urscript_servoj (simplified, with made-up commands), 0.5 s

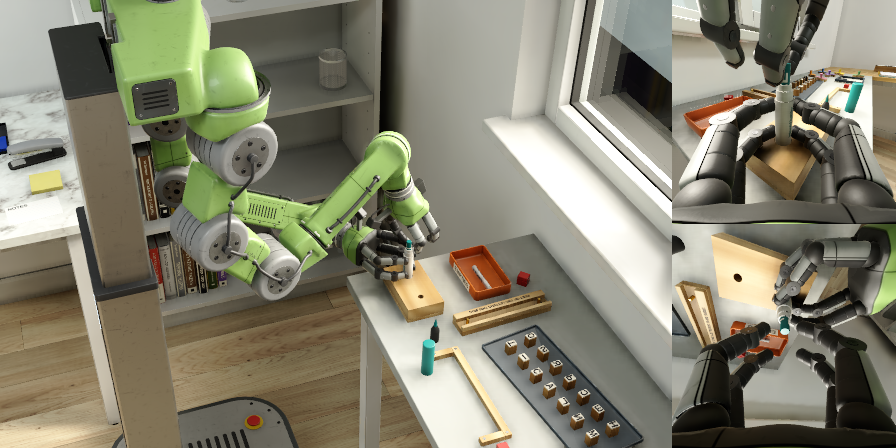R joints -18 -20 47 94 135 127 45, 476 -66 132, 32 11 -94, -31 95 0, 28, tips 18 -22 146, 18 22 146, -18 22 147, -18 -22 147. L joints -15 -15 5 83 123 -51 -13, 457 -68 67, 57 -82 0, -82 -57 0, 12, tips 19 14 145, 18 -14 146, -18 -14 146, -18 14 145. Torso joints 726. Base. Camera -183 -1490 1382, 25 75 -61, 95 -33 -1
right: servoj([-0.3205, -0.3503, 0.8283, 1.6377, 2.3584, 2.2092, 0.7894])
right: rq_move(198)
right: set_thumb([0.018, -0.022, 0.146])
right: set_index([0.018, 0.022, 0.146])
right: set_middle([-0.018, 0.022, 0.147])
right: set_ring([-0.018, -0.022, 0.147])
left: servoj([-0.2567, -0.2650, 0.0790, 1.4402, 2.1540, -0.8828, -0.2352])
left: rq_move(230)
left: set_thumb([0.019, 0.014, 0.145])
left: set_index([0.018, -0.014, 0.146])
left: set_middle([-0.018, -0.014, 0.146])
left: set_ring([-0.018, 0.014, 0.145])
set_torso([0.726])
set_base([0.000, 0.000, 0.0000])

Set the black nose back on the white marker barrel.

right: servoj([-0.2833, -0.3761, 0.9464, 1.5920, 2.2882, 2.3387, 0.5532])
right: rq_move(190)
right: set_thumb([0.018, -0.024, 0.146])
right: set_index([0.018, 0.024, 0.146])
right: set_middle([-0.018, 0.024, 0.147])
right: set_ring([-0.018, -0.024, 0.147])
left: rq_move(254)
left: set_thumb([0.019, -0.015, 0.128])
left: set_index([0.017, 0.028, 0.118])
left: set_middle([-0.019, 0.027, 0.118])
left: set_ring([-0.019, -0.028, 0.115])
set_base([0.000, 0.000, 0.0001])
